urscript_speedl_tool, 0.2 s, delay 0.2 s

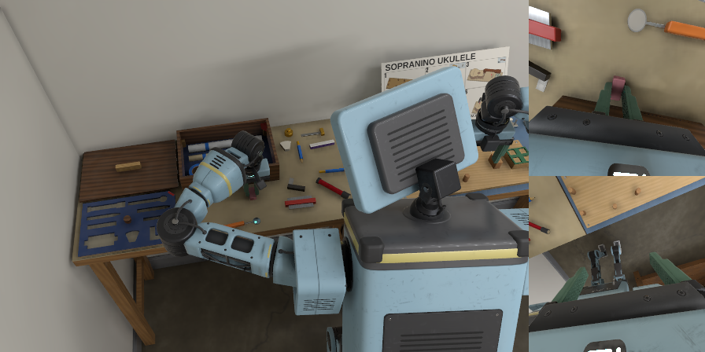R 501 911 762, 0 100 0, 100 0 3, 110. L -73 1163 857, 0 100 0, -98 0 -18, 19. Base. Camera 1183, -2 79 62, 100 3 0

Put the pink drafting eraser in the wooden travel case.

speedl(in_tool([0.000, 0.000, 0.000, 0.00, 0.00, 0.00]), a=5) # right
rq_move(0) # right
speedl(in_tool([-0.014, 0.005, -0.153, 0.00, 0.00, 0.18]), a=5) # left
rq_move(221) # left
set_base([0.000, 0.000, 0.00])
